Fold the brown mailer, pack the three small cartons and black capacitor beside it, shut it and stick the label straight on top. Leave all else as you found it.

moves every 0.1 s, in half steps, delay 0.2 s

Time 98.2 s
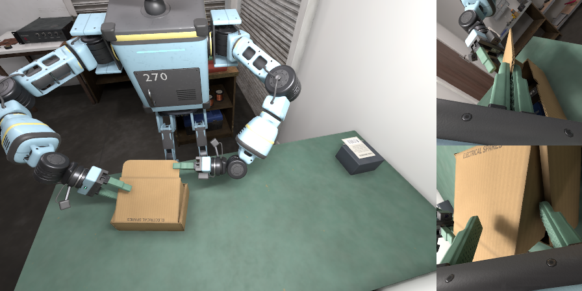C547 R421648332576565498435576501072e330587386 L460636353400500501501588547002e552583393

L500520504442502501500
R502542502 L500526502424502501500
L500528498416502503500
L500528492412502503500
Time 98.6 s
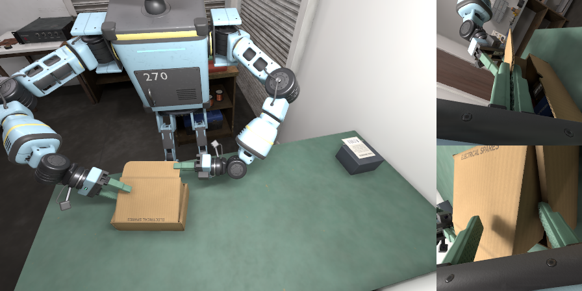C547 R420649332575566498434575502071e331587386 L460640354400500501500599511002e553588394

L500528486410502503500
L500526482412502503500e486532500
L500522480418502503500e480520494
L498518478426502503500e478512490
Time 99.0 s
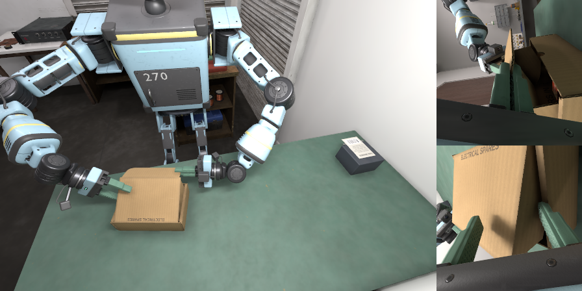C547 R421649332575566498434575502071e331587386 L460647353400500501499586448002e552596396

L498512480442502501500
L498504488474502502500
L500496498512502502500
L500486508554502501500
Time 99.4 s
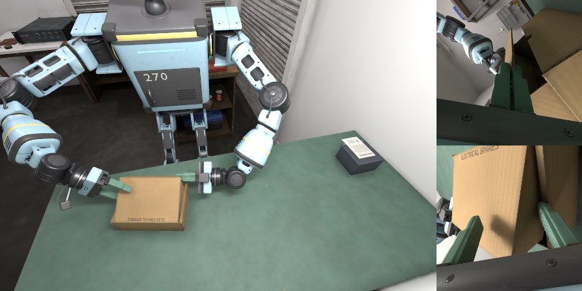C547 R421649332575566498434575502071e330587386 L460649350400500501499559419002e549598395

L500478514580502501500
L500474512586502499500
L500478508574502499518e508472498
L500488502542502501500
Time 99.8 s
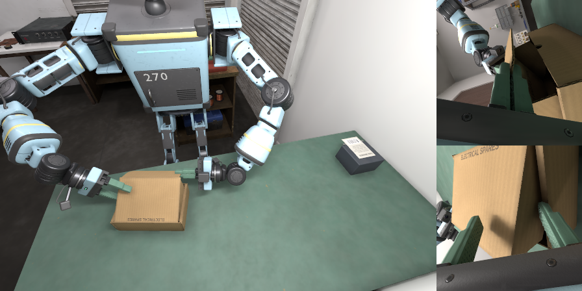C547 R421649332575566498434575502071e330587386 L460645353400500501499591458002e551592394

hold
hold
L506502494
L528502494
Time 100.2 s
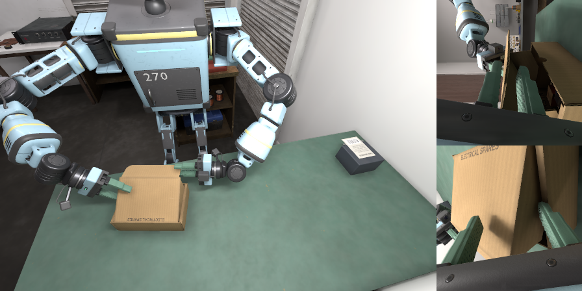C547 R421649332575566498434575502071e330587386 L460643354400499502499597476020e552590394

L550494495502494504500
L554466497508478518500
L534446499512462526500
L486450500516450520500
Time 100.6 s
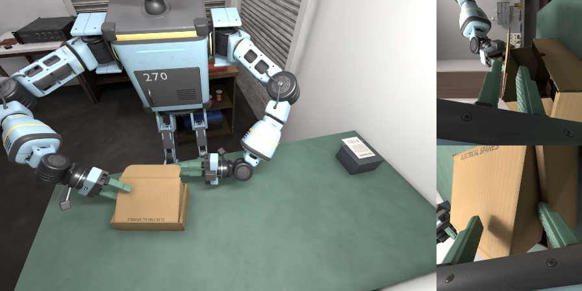C547 R421649332575566498434575502071e330587386 L469640354400494494495597478020e559590399

L448464499518448510480
L446484499516464500500
L462500497512480494500
L468504494508486494500
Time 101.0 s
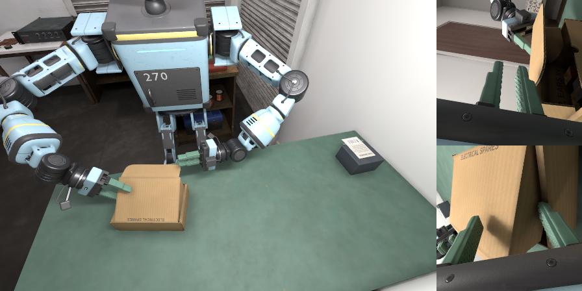C547 R421649332575566498434575501071e330587386 L462632355409488461493599487003e568597409

L468506494508486494500
L468506494508486494500
L470504496508486494500
L470502496508486494500e488550518
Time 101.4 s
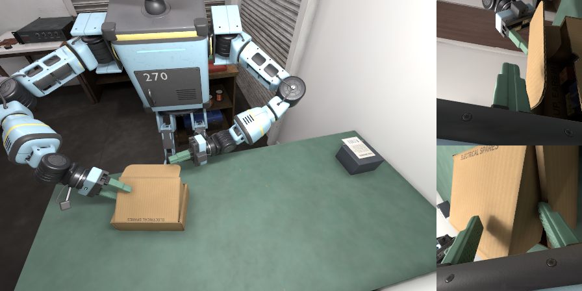C547 R421649332575566498434575502071e330587386 L455632355413495451499600492000e567604412

L470500496510486494500e484534506
L470502496510488492500e480510486
L470502494510488490500e478486468
L470508494512486490500
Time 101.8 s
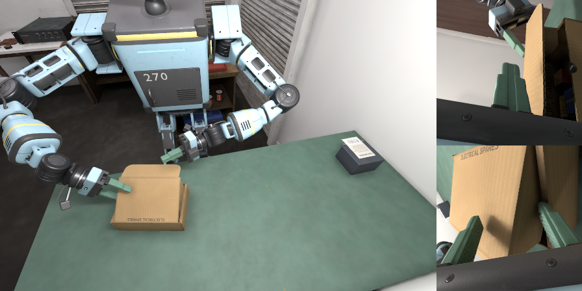C547 R421649332575566498434575502071e330587386 L449632355418502442504600499000e563611413

L472506494512486490500
L472508494512486490500
L472506494512486490500
L470504494514486490500
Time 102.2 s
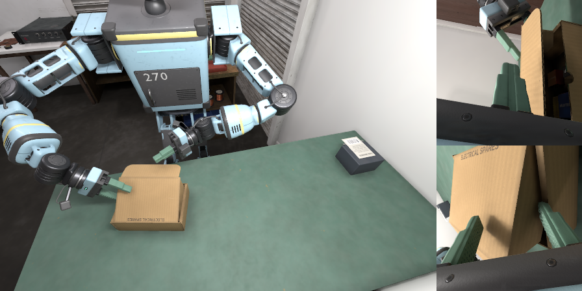C547 R421649332575566498434575502071e330587386 L443633356425513435511599508000e557606404

L460504493516482486500
L460514495516482486500
L476534494510490492500e458502477
L494548488502496498500
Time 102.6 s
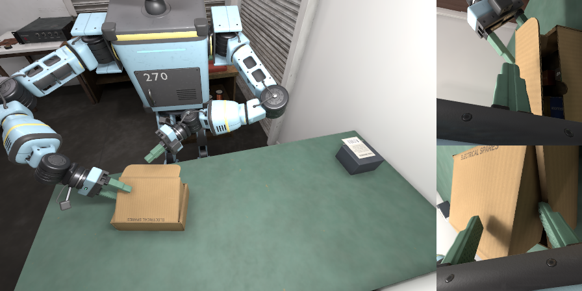C547 R421649332575566498434575502071e330587386 L435634356435527429518596520000e546602394

L502546484496500504500
L500538482492500510500
L502536478488500512500
L502532472488500512500
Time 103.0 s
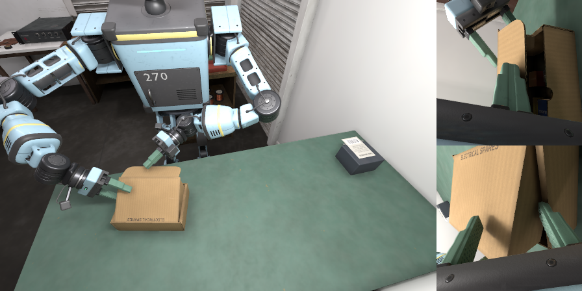C547 R421649332575566498434575502071e330587386 L434642354436524427515597518000e543609396

L502526468488498510500
L503522466488498510500
L503518464490500508500e490522510
L502514468494500506500
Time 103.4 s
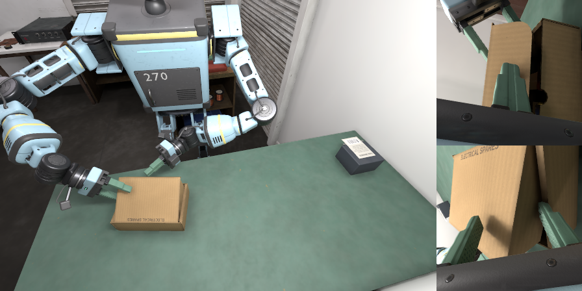C547 R421649332575566498434575501071e330587386 L434647349434511426507599508000e543618402

hold
L502506488
hold
hold
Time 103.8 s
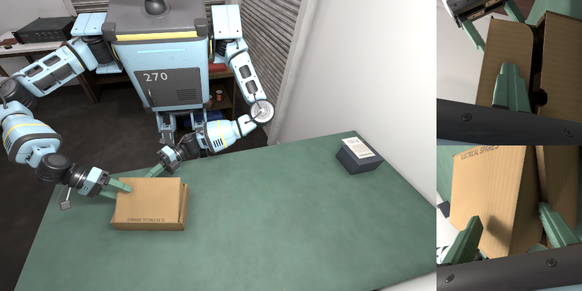C547 R421649332575566498434575501071e330587386 L434649347433506426504600505000e542620402

R510544502502498524500e528478472 L502514496502496500500
R516546502501496548500e555444451 L502522502
R516546502501496552500e567440449 L502526504
R514540500501498546500e569454455 L502522502
R510536500501498538500e563468465 L502512506502500498500
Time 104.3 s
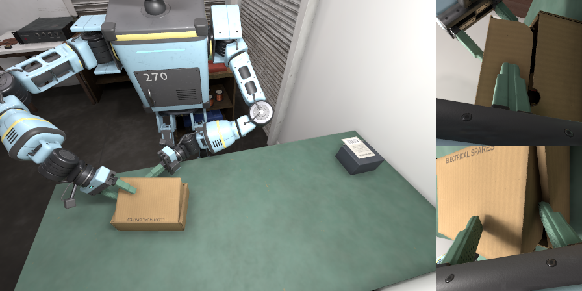C547 R423651332555584499417555502072e339576379 L434652348434507425504600505000e541622404

R508532502502498528500 L504500510504500496500
R504526502500498514500 L512486524
R502520502500500508500 L527478538
R494504502500500524500 L567472537e570476527
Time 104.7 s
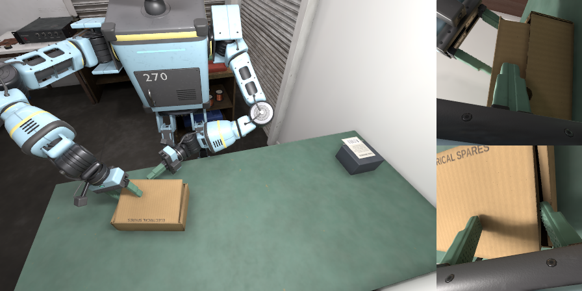C547 R424653332536593499407536502073e348569373 L435652351435509425506600507000e543621405

R486488502501500544527 L604470528e595460541
R486484500499500550500 L622474516e603452558
R492492498499500542500e568476483 L626478512500498500500e599448570
R496516500500500526500e540514489 L626486512502496500500e589448577
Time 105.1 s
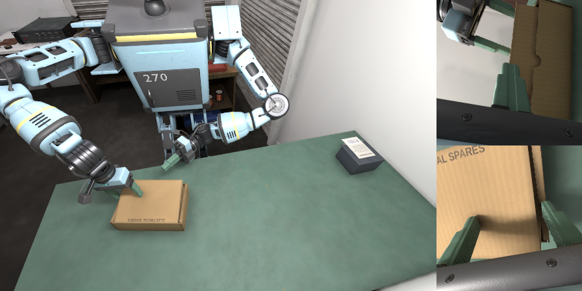C547 R422651332511599500401511502093e359561370 L455645357435509425506600507000e562614413

R498534502 L626490514504494500500e581448585
R498538500 L624492518504490498500e571448589
R498532498 L624494524506488498500e561446591
R498520498 L624496528508484498500e551444593
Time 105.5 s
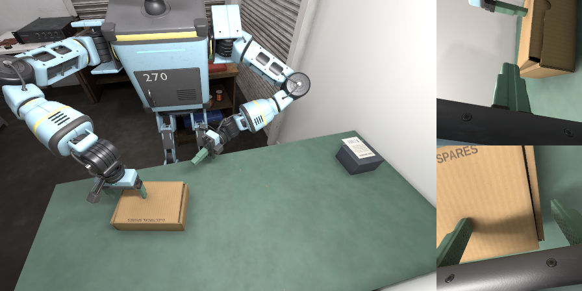C547 R422655333500600500400500501100e364564368 L483642361439512422507599510000e580602431

R498508498 L624500532508482496500e541444595
R498486498 L621500534508480496500e533442595
R500464500 L621502538510478496526e523440590
R508436508498500500500 L623502540512478496500
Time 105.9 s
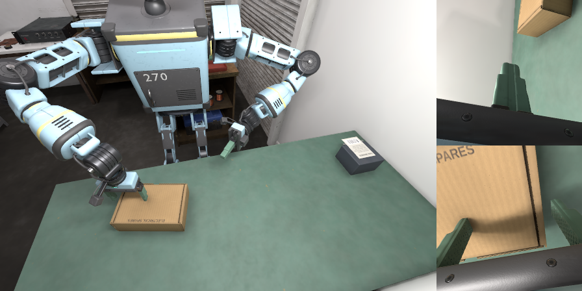C547 R422656332500600500400500502100e364565368 L510641367450518415507598516000e590589452

R516420518496500500500 L621504540512476496500
R524418528492500500500 L621506542510476496500
R530424532490500500460e502444512 L621504542510476494500
R526440528492500500460e510452510 L621504540512476494500
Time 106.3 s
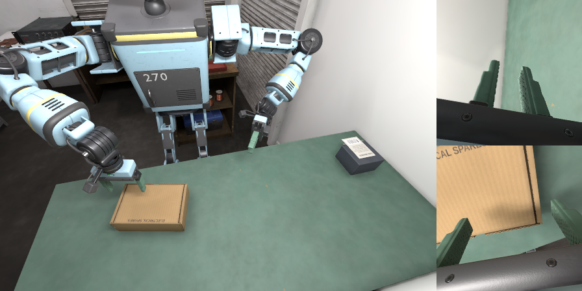C547 R425639336500600496400500501100e362555370 L537641376466526410506596526026e592576471

R518458520496500500460 L621504540512476496500
R510480510498500500460 L621502540510476496500
R502498502500500500460 L621504542512476496500e483462548
R500502500500500500468 L621504540512476496500e483470544
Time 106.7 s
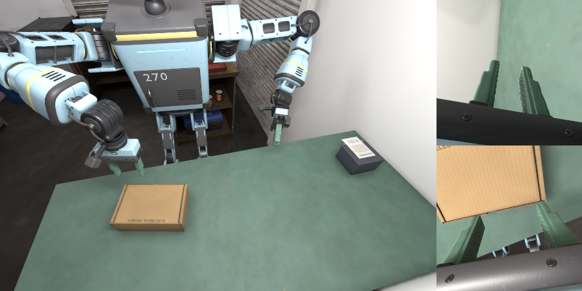C547 R429629340500600491400500502053e362547372 L563641385484535408504594535026e589564484

L623502540510476494500e483474536
L621502542510476494500
L621502542512476496500
L623502542512476496500
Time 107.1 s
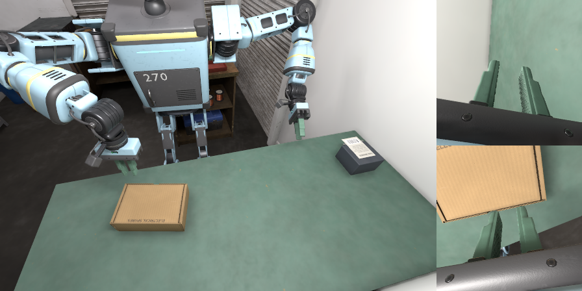C547 R429630341500600491400500502021e362547372 L590642394501543410501590543026e586558492

L621502540512476494500e496490506
L623502542512474494500e498494502
L623502542510474496500e502496494
L623504542510476496500e504498488
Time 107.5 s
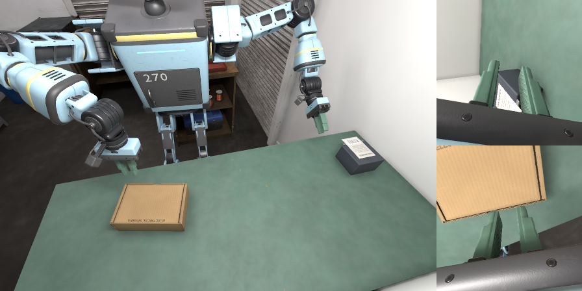C547 R429629340500600491400500502021e362547372 L617642403519550415495586550026e584555493

L617502540510476494500
L595502533510480496500
L568500523508486498500
L538500513504492498500
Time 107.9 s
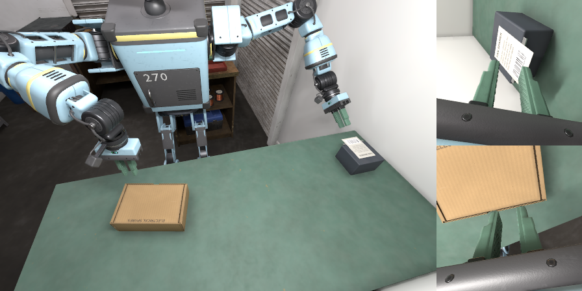C547 R429630340500600491400500502021e362547372 L641642411534555424489583555026e586555489

hold
hold
hold
hold
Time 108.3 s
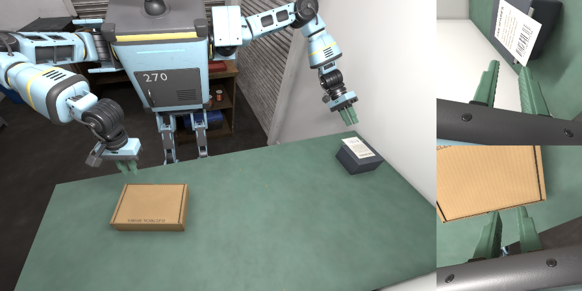C547 R429630340500600491400500502021e362547372 L646642412537556426488582556026e586555488

hold
L498502500
R500502500
hold
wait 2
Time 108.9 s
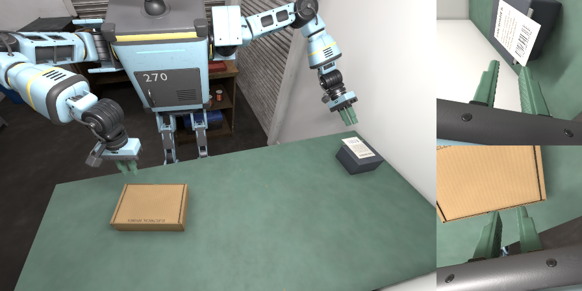C547 R429630340500600491400500502021e362547372 L646642412537556426488582556026e586555488

L498520496486500498500
L496538492472500494500
L498546490468500492500
L500544490468498492500
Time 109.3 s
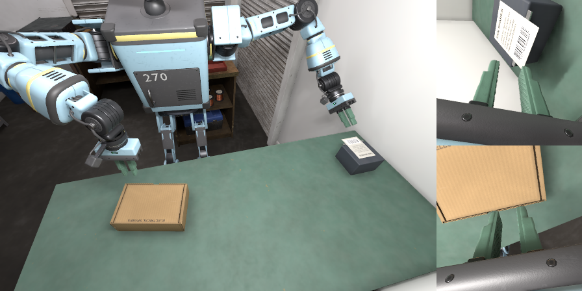C547 R429630340500600491400500502021e362547372 L645646411538548421489587547026e588560487

L500542480470498494500
L502538468476498494500
L505526464486500496500
L506512468
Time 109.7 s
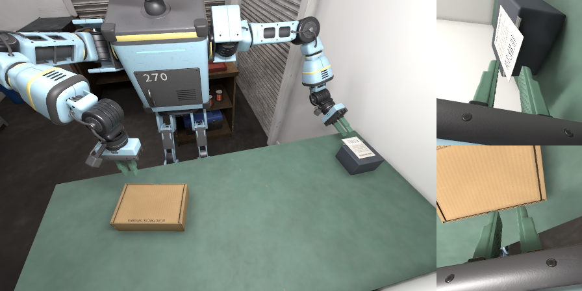C547 R429630340500600491400500502021e362547372 L645655407541527413494596527026e591573476

L504502482
L500500494
hold
L500500500500500500474
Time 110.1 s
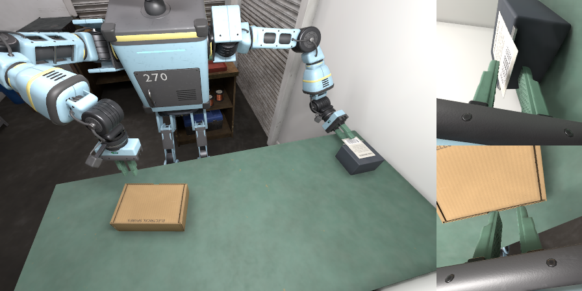C547 R429630340500600491400500502021e362547372 L646657403541525412495597525026e591577473

hold
hold
hold
hold
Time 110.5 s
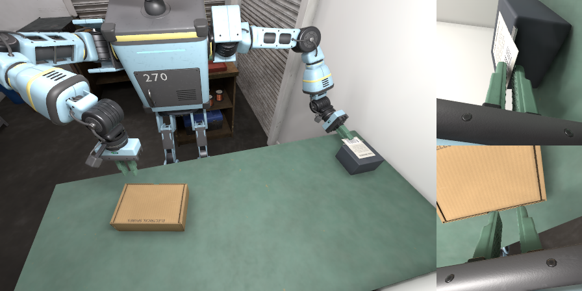C547 R429630341500600491400500502021e362547372 L646655403541523412495597523000e591576473

hold
L500516502506500502500
hold
hold
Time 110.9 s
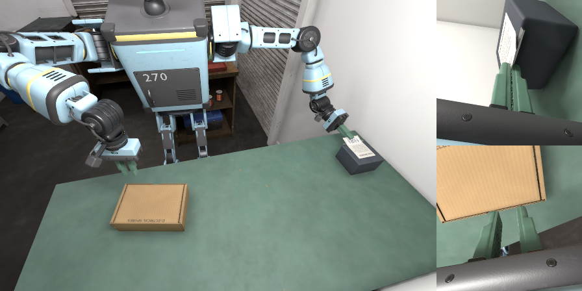C547 R429630340500600491400500502021e362547372 L646655403541522412495597522000e591576473

hold
L500512500
L500496500
L502476498
L502456494
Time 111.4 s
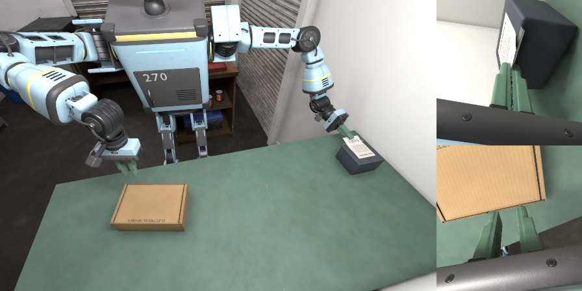C547 R429630340500600491400500502021e362547372 L646655403541524412495597524000e591576474

L500444488
L486434478504502502500e487464552
L468428468508508502500e483458556
L441446465512514504500e485464544
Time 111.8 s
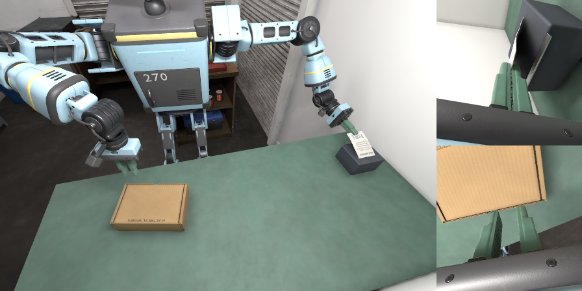C547 R429630340500600491400500502021e362547372 L645644400540526412494596526000e590568482

L415474463518518506500
L403490463518520506500
L399500464518520506500
L399502464518522506500
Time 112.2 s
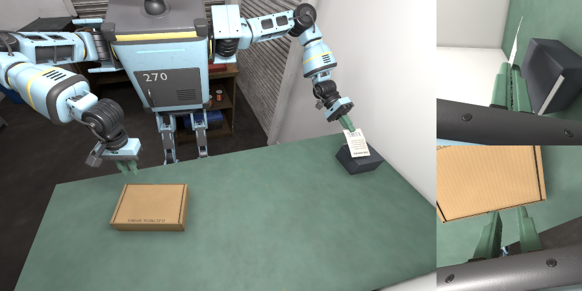C547 R429630340500600491400500502021e363547372 L628636392528538412494592538000e587562489

L399502464518524506500
L399500464518524504500
L399500462516526504500
L399502462516528504500
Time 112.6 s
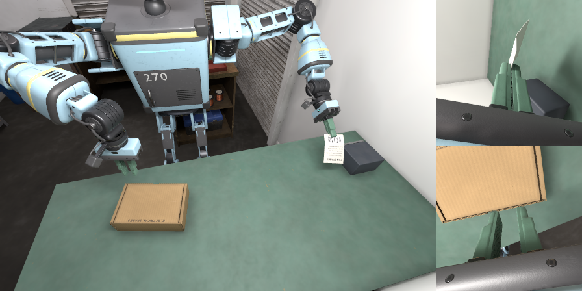C547 R429630340500600491400500502021e363547372 L607636384512551415498586551000e587559489

L399502464514530504500
L397502464514532504500
L399500462512534504500
L399500462512536504500
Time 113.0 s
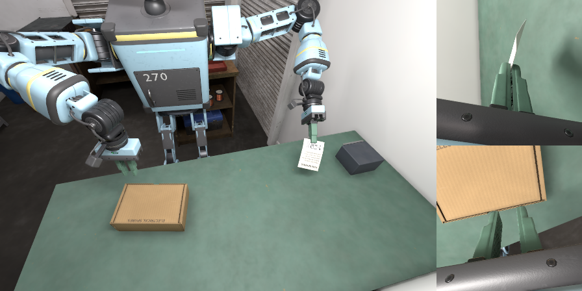C547 R429630340500600491400500502021e363547372 L584636377491560420508580559000e588557482

L397498462510536504500
L399500464508536504500
L399502464508536506500
L399500462506536506500
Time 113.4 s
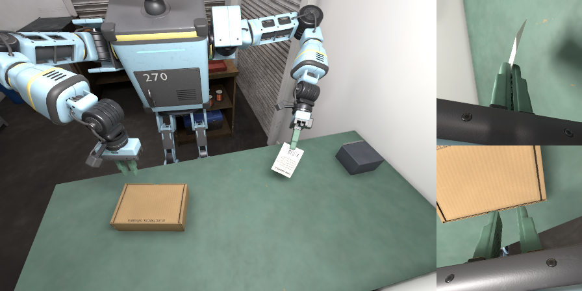C547 R429630340500600491400500502021e363547372 L562636369469565431522576561000e591565474

L401500464504534508500
L401500464502534510500
L401500464500534510500
L401500464498534512500
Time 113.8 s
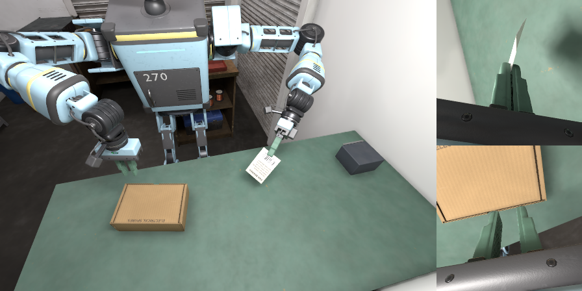C547 R429630340500600491400500502021e363547372 L540636361449565444534575556000e592578462

L399500464496532512500
L399500464494530514500e477558426
L401500464492530514500
L401500464492528516500
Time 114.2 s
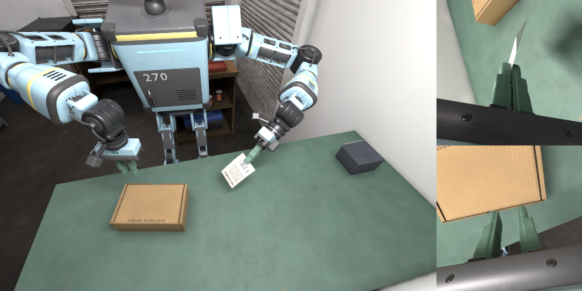C547 R429630340500600491400500502021e363547372 L518636354431558457539580545000e588592446

L401500464492524516500
L401502464488522516500
L399500464486520518500
L401500464486516520500
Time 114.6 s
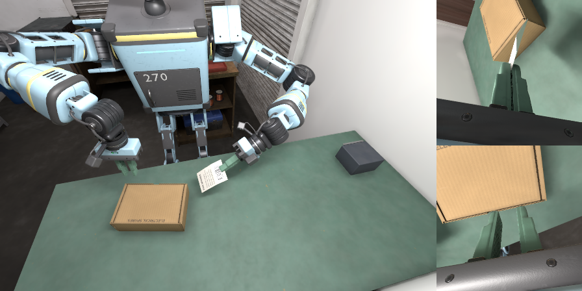C547 R429630340500600491400500502021e362547372 L496636346417546469537588531000e578605431

L401500464484514520500
L401502466482514522500
L401500466482512522500
L401500464482510522500
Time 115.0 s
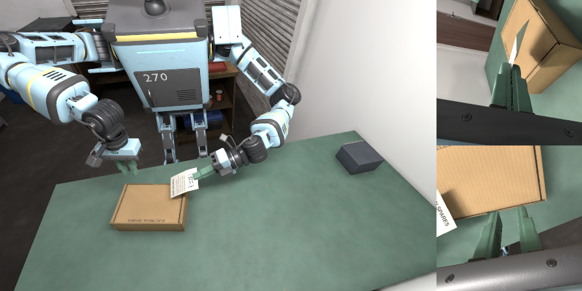C547 R429630340500600491400500502021e362547372 L474636339408529475526595516000e563618419

L403500467482510522500
L420502473486508518500
L442500479490506512500
L472500490494502506500
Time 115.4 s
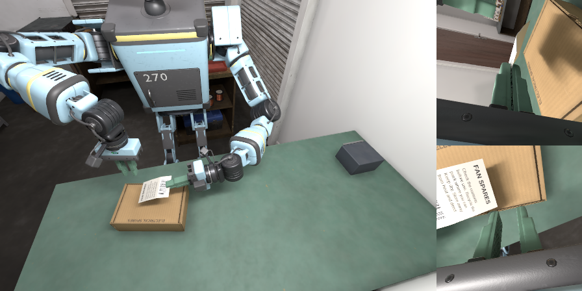C547 R429630340500600491400500502021e362547372 L452636331403510480510599501000e544627410

hold
hold
hold
hold
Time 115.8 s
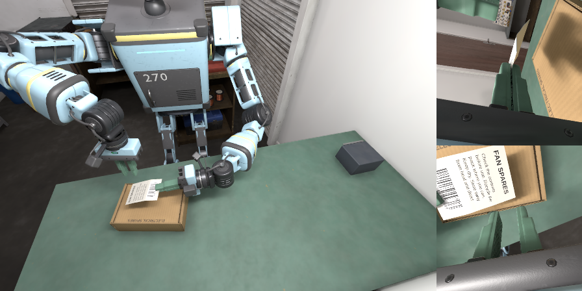C547 R429630340500600491400500502021e362547372 L450636330402508480508600500000e540628409

hold
hold
hold
L500500498
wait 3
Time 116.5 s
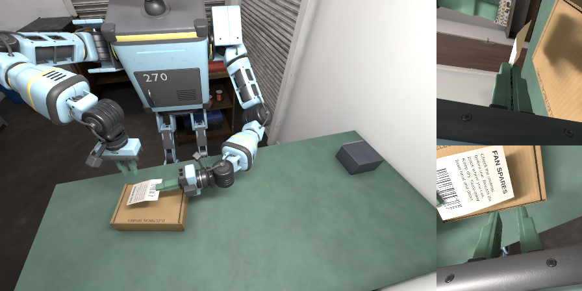C547 R429630340500600491400500502021e362547372 L450636330402508480508600500000e540628409

L502528500500500494500
R500506496500500500480 L504554500500500488500
R502538474498500492500 L508566500500500488500
R505570452494500484500 L510562500500500488500
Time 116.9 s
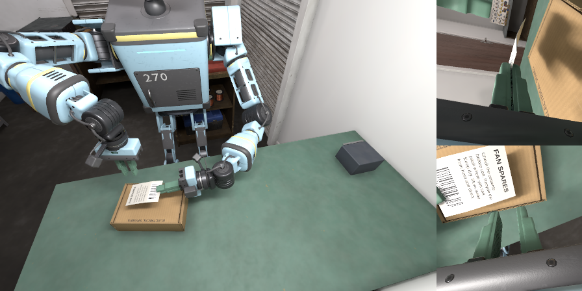C547 R429630340500600491400500502015e363548372 L451642330403512480513599500000e539629409

R503590446492500482500e496562486 L510554500500500490500
R503590454492500484500e498558490 L508534498500500492500
R502578474496500490500e504550492 L506520500
R500558490498500496500
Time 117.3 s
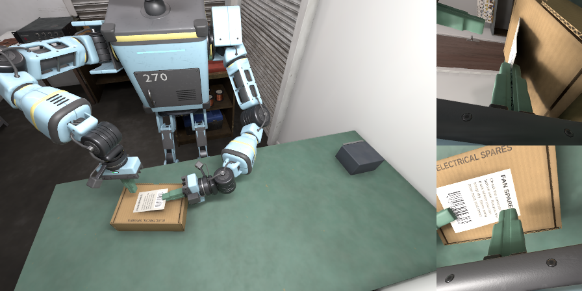C547 R430648330512598487401512501000e362560369 L453653330404519480520598500000e538630410

R500540498
R500528500
R500512500
R500510500
